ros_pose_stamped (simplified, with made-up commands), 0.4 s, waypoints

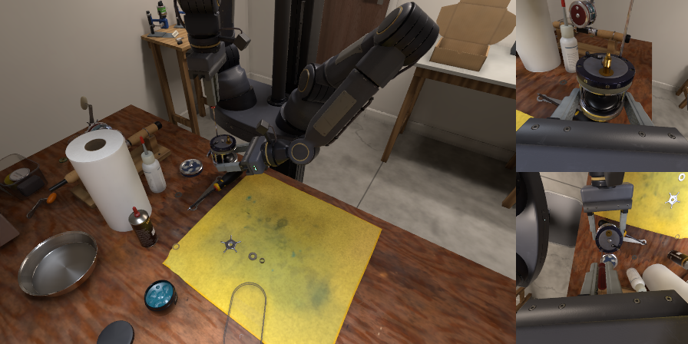R 403 66 242, 0 1 -100, 94 34 0, 11. L 412 99 72, 30 -89 -34, -95 -32 -1, 69. Base. Camera 863 514 594, -60 -41 -69, -56 83 0
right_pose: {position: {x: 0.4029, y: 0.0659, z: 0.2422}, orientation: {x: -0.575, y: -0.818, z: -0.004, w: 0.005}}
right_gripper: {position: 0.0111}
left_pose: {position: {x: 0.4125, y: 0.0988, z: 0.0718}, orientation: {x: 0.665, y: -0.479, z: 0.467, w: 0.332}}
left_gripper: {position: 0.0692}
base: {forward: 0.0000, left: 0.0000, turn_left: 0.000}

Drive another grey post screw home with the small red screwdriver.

right_pose: {position: {x: 0.4051, y: 0.0662, z: 0.2405}, orientation: {x: -0.892, y: -0.452, z: -0.003, w: 0.006}}
right_gripper: {position: 0.0000}
left_pose: {position: {x: 0.4123, y: 0.0991, z: 0.0732}, orientation: {x: 0.664, y: -0.477, z: 0.470, w: 0.334}}
left_gripper: {position: 0.0594}
